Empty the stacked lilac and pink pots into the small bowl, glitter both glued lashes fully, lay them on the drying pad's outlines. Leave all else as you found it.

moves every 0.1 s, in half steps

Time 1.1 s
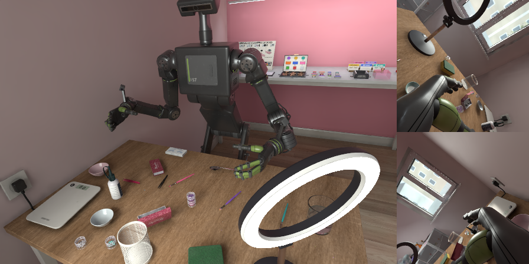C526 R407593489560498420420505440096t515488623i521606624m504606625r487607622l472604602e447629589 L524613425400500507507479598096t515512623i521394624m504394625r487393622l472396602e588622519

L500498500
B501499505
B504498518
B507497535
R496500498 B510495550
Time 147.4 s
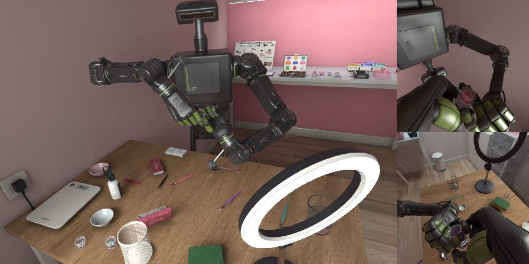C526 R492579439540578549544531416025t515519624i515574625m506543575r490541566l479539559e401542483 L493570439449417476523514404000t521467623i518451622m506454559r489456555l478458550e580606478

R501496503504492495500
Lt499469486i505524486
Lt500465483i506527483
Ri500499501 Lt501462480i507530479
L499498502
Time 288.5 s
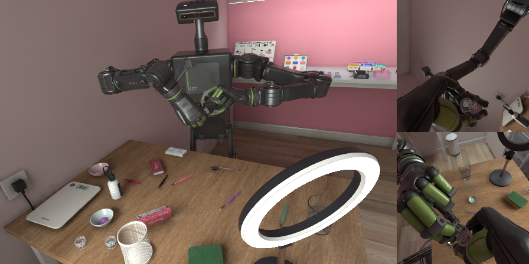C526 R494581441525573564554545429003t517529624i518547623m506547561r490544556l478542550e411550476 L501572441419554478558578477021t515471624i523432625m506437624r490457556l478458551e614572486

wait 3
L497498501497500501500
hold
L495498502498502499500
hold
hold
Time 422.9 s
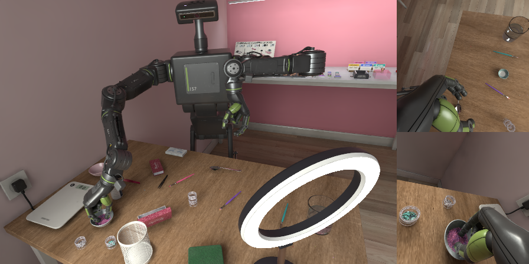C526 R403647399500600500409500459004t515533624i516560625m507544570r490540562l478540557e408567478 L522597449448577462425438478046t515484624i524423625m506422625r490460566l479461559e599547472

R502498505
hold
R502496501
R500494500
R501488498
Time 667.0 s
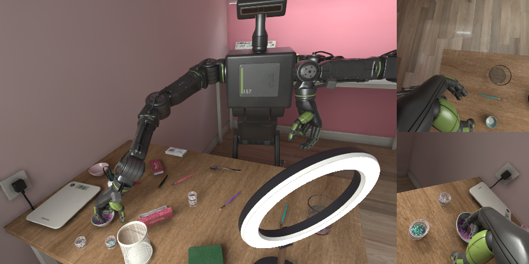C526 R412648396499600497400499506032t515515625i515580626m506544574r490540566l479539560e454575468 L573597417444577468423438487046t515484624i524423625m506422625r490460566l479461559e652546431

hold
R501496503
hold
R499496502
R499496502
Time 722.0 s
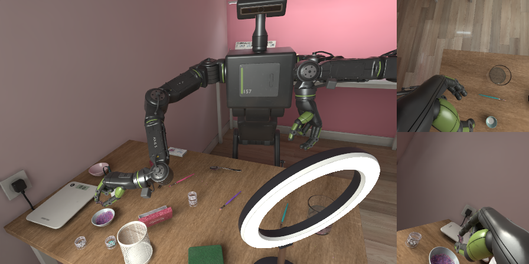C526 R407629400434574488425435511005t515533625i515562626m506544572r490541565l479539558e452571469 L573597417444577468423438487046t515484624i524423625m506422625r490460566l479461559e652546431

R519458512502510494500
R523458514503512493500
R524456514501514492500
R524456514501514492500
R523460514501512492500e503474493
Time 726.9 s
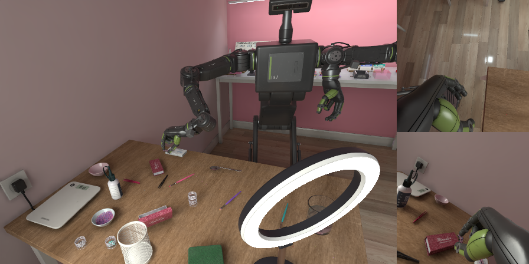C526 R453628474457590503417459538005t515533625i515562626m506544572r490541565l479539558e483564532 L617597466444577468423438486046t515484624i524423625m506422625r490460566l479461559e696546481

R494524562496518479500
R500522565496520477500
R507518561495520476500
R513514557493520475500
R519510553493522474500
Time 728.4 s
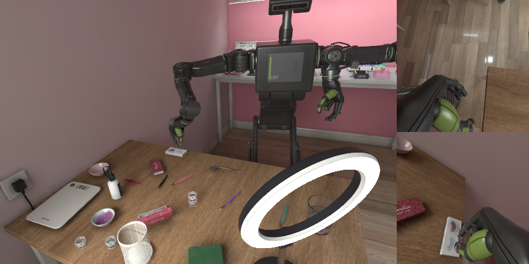C526 R462636501500600500428500569005t515533625i515562626m506544572r490541565l479539558e474563555 L617597466444577468423438486046t515484624i524423625m506422625r490460566l479461559e696546481

hold
hold
R502496501
hold
hold
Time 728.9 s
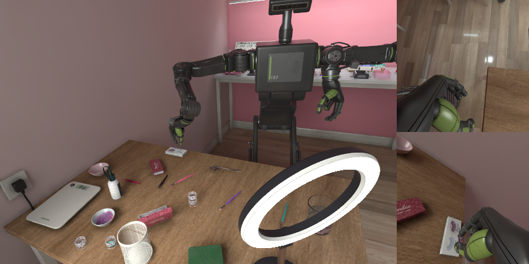C526 R462635501500600500428500569005t515533625i515562626m506544572r490541565l479539558e474563555 L617597466444577468423438486046t515484624i524423625m506422625r490460566l479461559e696546481

hold
hold
hold
hold
hold
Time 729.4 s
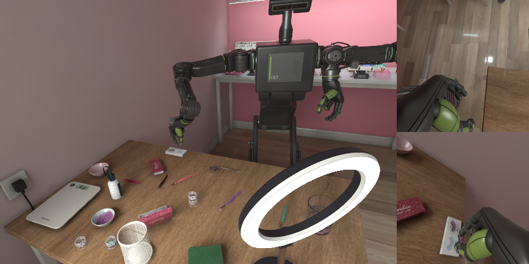C526 R462635501500600500428500569005t515533625i515562626m506544572r490541565l479539558e474563555 L617597466444577468423438486046t515484624i524423625m506422625r490460566l479461559e696546481

hold
hold
hold
R502506501498500499500
R502514501
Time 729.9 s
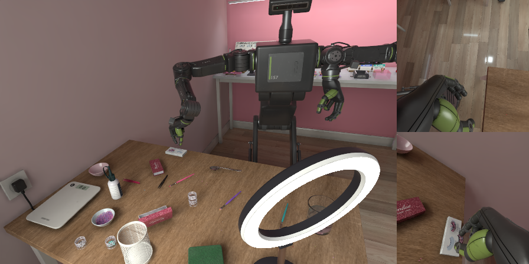C526 R462636501500600500428500569005t515533625i515562626m506544572r490541565l479539558e474563555 L617597466444577468423438486046t515484624i524423625m506422625r490460566l479461559e696546481

R501518503
R502516501
R502516501500502500500
R502514501
R501512503
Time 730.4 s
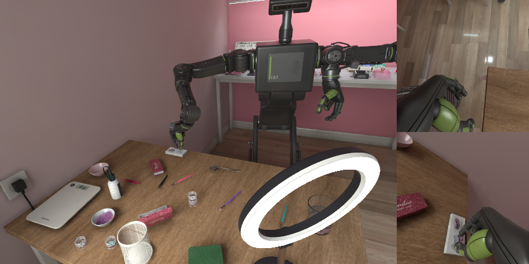C526 R462641501501600500429501570005t515533625i515562626m506544572r490541565l479539558e474565553 L617597466444577468423438486046t515484624i524423625m506422625r490460566l479461559e696546481

R501510503
R502508501
R502506501
R502502501
hold
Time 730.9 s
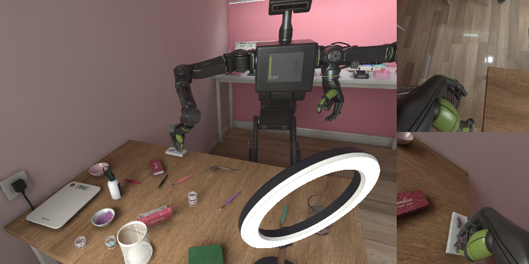C526 R462644501501600500429501570005t515533625i515562626m506544572r490541565l479539558e475566553 L617597466444577468423438486046t515484624i524423625m506422625r490460566l479461559e696546481

hold
hold
R502498501
R502502501
hold
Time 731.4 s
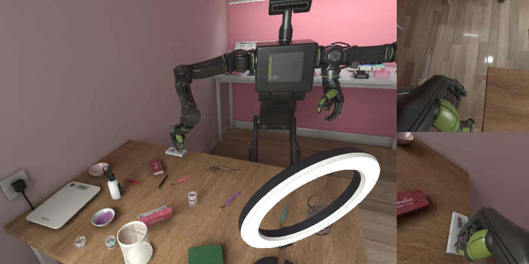C526 R462644501501600500429501570005t515533625i515562626m506544572r490541565l479539558e475566553 L617597466444577468423438486046t515484624i524423625m506422625r490460566l479461559e696546481

R501502503
R501502503
hold
R504500502
R504500502
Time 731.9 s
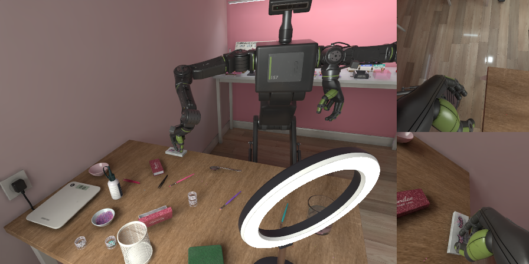C526 R462645501500600500429501570005t515533625i515562626m506544572r490541565l479539558e475567553 L617597466444577468423438486046t515484624i524423625m506422625r490460566l479461559e696546481

R502500501
R502500501t500498500i500501500m500500502r500499501l500500501
R502500501
R502496501
Rt500497500
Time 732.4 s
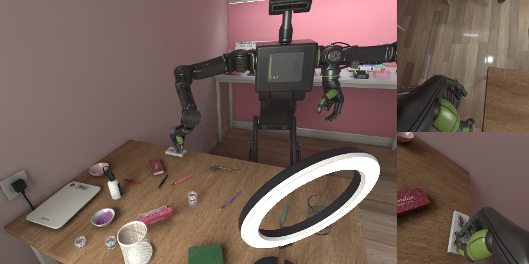C526 R462646501500600500429500570002t515534624i516559625m506544574r490540566l479539559e475567552 L617597466444577468423438486046t515484624i524423625m506422625r490460566l479461559e696546481

Ri500502500
R501498503t501500500i500501500
hold
Rt500501500
hold
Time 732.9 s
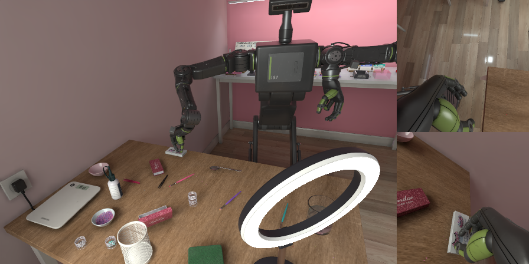C526 R462646501500600500429501570004t515533624i516561625m506544574r490540566l479539559e475567552 L617597466444577468423438486046t515484624i524423625m506422625r490460566l479461559e696546481

hold
hold
hold
hold
hold
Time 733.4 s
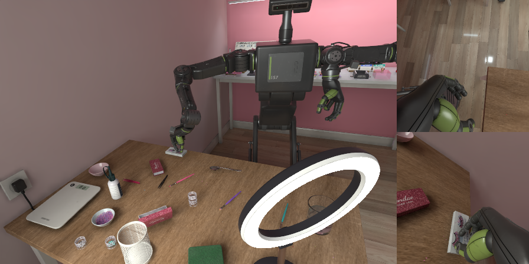C526 R462646501500600500429501570004t515533624i516561625m506544574r490540566l479539559e475567552 L617597466444577468423438486046t515484624i524423625m506422625r490460566l479461559e696546481

hold
hold
hold
R502494501
R504490502
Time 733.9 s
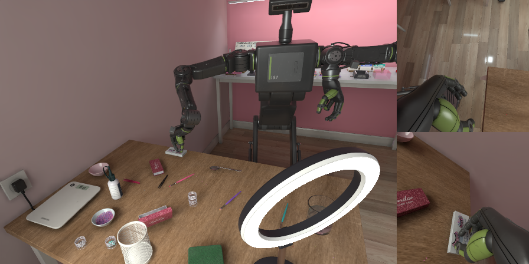C526 R462646501500600500429501570004t515533624i516561625m506544574r490540566l479539559e475567552 L617597466444577468423438486046t515484624i524423625m506422625r490460566l479461559e696546481

R504488500497498501500
R504490500497496501500
R504494500
R504496500500498500500
hold
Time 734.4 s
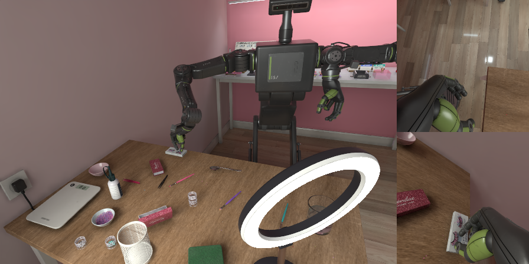C526 R463644501500600499427501568004t515533624i516561625m506544574r490540566l479539559e475566553 L617597466444577468423438486046t515484624i524423625m506422625r490460566l479461559e696546481

hold
hold
R505496498499494502500t500489500i499511500
R510494496497488503500t500481500i499519500
R512494492497484503500
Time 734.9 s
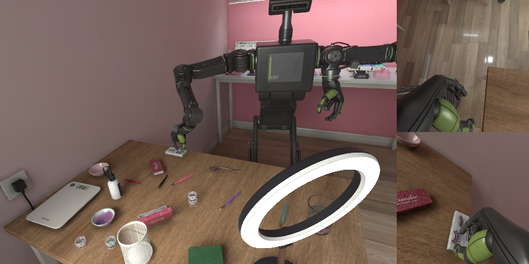C526 R464644500499600498424501565017t515525624i515570626m506544574r490540566l479539559e474566554 L617597466444577468423438486046t515484624i524423625m506422625r490460566l479461559e696546481

R512496492497482503500
R515496491494482504500
R514496493494484504500
R512496492497484503500
R512496492497484503500
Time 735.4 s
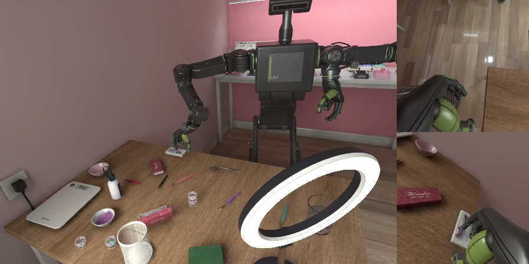C526 R466643498497600494415500553032t515514624i515580626m506544574r490540566l479539559e474566555 L617597466444577468423438486046t515484624i524423625m506422625r490460566l479461559e696546481

R511498494497486503500
R509500495497490503500
R506502496497494501500
R505504498497496501500
hold
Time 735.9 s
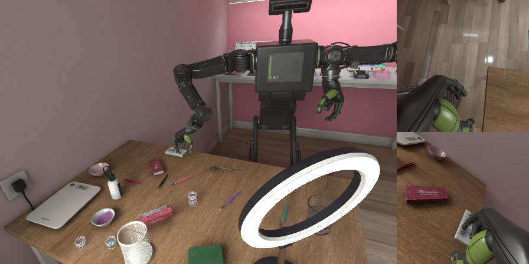C526 R468644495495599491410500544032t515514624i515580626m506544574r490540566l479539559e474566555 L617597466444577468423438486046t515484624i524423625m506422625r490460566l479461559e696546481

hold
hold
hold
hold
hold
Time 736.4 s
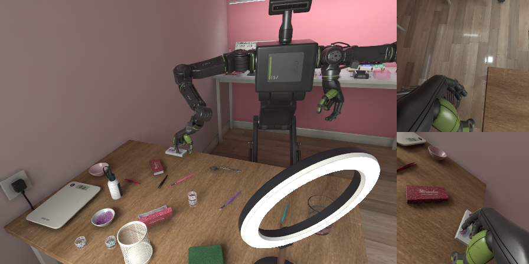C526 R468644495495599490410500544032t515514624i515580626m506544574r490540566l479539559e474567555 L617597466444577468423438486046t515484624i524423625m506422625r490460566l479461559e696546481

hold
hold
hold
R501500503
R503502503
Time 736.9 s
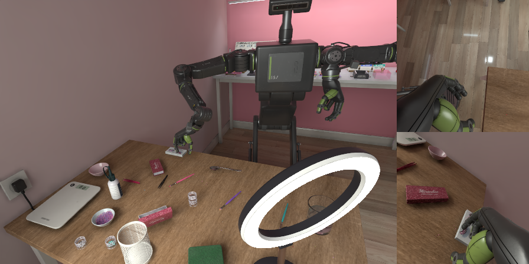C526 R468645496495599490410500544032t515514624i515580626m506544574r490540566l479539559e474567555 L617597466444577468423438486046t515484624i524423625m506422625r490460566l479461559e696546481

R504502502
R502502501501498498500
hold
R502498501500500500500
R502498501
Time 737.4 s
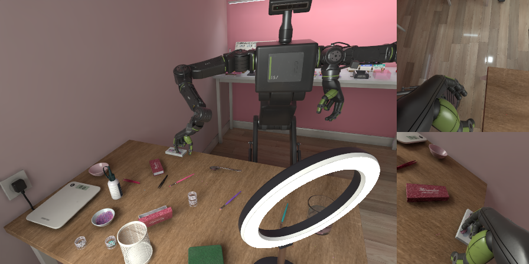C526 R468646495496599491410500543032t515514624i515580626m506544574r490540566l479539559e474567555 L617597466444577468423438486046t515484624i524423625m506422625r490460566l479461559e696546481

R502500501
hold
hold
R502498501
R502500501
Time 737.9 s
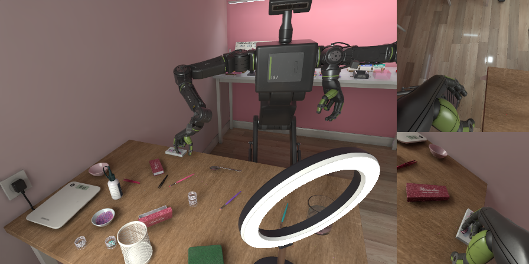C526 R468646495496599491410500543032t515514624i515580626m506544574r490540566l479539559e474567555 L617597466444577468423438486046t515484624i524423625m506422625r490460566l479461559e696546481

hold
hold
R501498503
hold
R504498502
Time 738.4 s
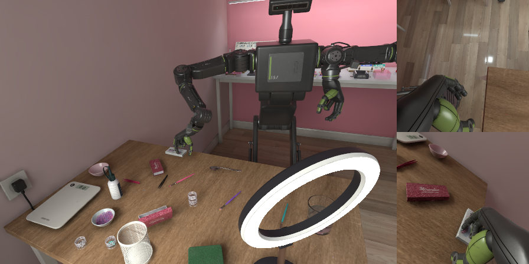C526 R468646496496599491410500543032t515514624i515580625m506544574r490540566l479539559e474567555 L617597466444577468423438486046t515484624i524423625m506422625r490460566l479461559e696546481

R502498501
hold
Ri500499500
hold
hold
hold
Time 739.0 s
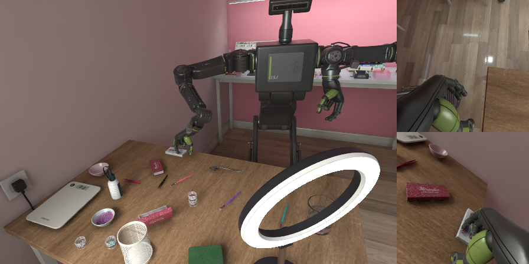C526 R468646495496599491410500543032t515514624i515579625m506544574r490540566l479539559e474567555 L617597466444577468423438486046t515484624i524423625m506422625r490460566l479461559e696546481

R504496502497500503500
R505496504494500504500
R504496506492500503500
R504498506492500503500
R505498504495500502500
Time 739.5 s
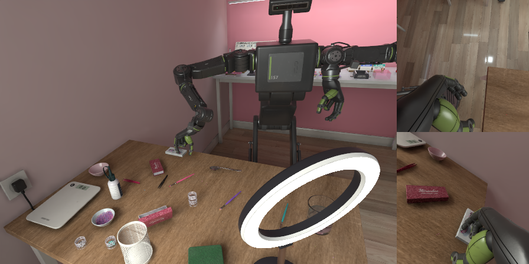C526 R469646496493599486410500544032t515514624i515579625m506544574r490540566l479539559e474567557 L617597466444577468423438486046t515484624i524423625m506422625r490460566l479461559e696546481

R505498504
R504498506
R504498506
R504498506
hold
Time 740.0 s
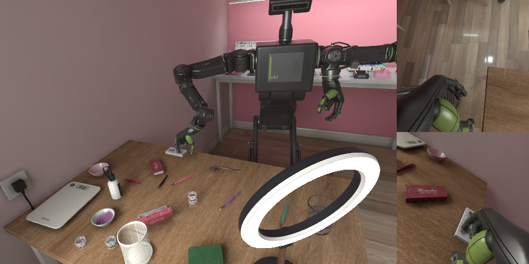C526 R469646497493599485410500543032t515514624i515579625m506544574r490540566l479539559e474567558 L617597466444577468423438486046t515484624i524423625m506422625r490460566l479461559e696546481

R503498503
Ri500501500
hold
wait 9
R502496501
R502494501
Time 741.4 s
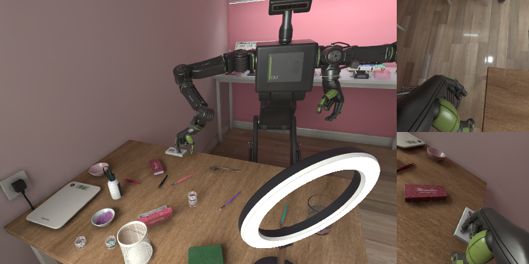C526 R469646497493599485410500543032t515514624i515579625m506544574r490540566l479539559e474567558 L617597466444577468423438486046t515484624i524423625m506422625r490460566l479461559e696546481

R502492501
R502494501497500501500
R500496500495502502500
R498498499492502503500
R498498499
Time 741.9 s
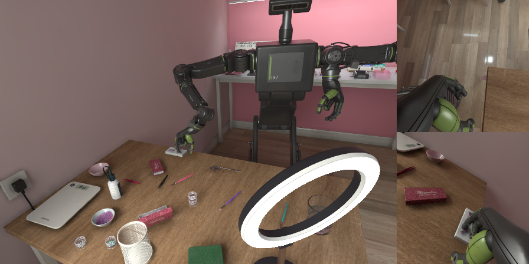C526 R469646497491598481410500544032t515514624i515580625m506544574r490540566l479539559e473567559 L617597466444577468423438486046t515484624i524423625m506422625r490460566l479461559e696546481

R498498499
hold
hold
hold
hold
hold
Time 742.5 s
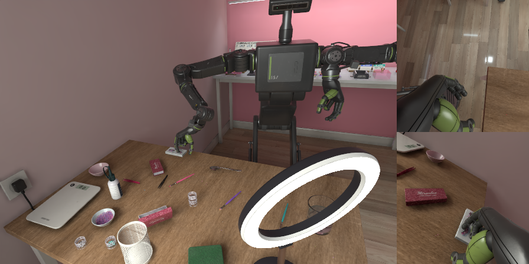C526 R468646496491598481410500544032t515514624i515580625m506544574r490540566l479539559e473567559 L617597466444577468423438486046t515484624i524423625m506422625r490460566l479461559e696546481

hold
hold
R501500503
R501500503499498502500
R502500501
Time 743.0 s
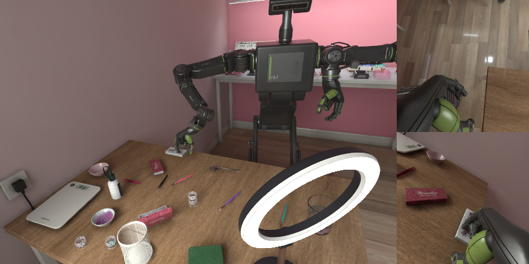C526 R468646497490598481410500544032t515514624i515580625m506544574r490540566l479539559e473567559 L617597466444577468423438486046t515484624i524423625m506422625r490460566l479461559e696546481

R502500501
hold
R503498503
hold
R504496506i500499500
